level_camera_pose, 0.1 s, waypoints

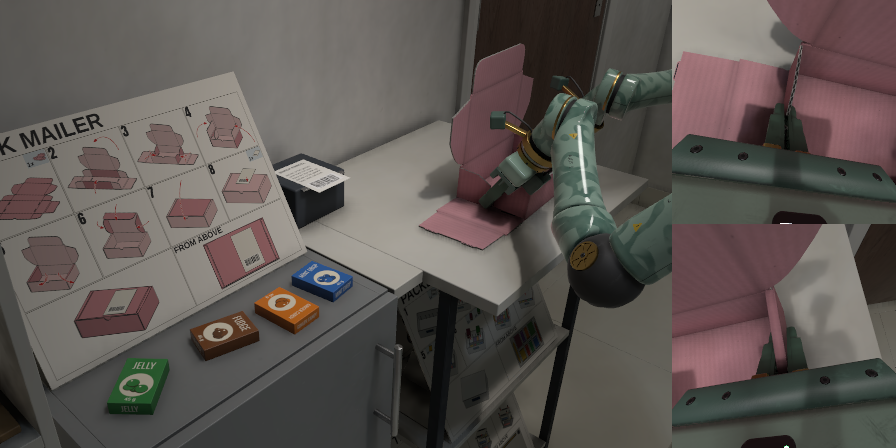R 388 517 1198, -50 76 42, 64 0 76, 9. L 268 522 1026, -43 82 37, 65 1 76, 2. Base. Camera 542, 0 49 87, 100 1 0
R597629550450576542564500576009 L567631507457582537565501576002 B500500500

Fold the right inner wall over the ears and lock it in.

R596629550449574544565500576005 L567631507457582538566500575000 B501500499
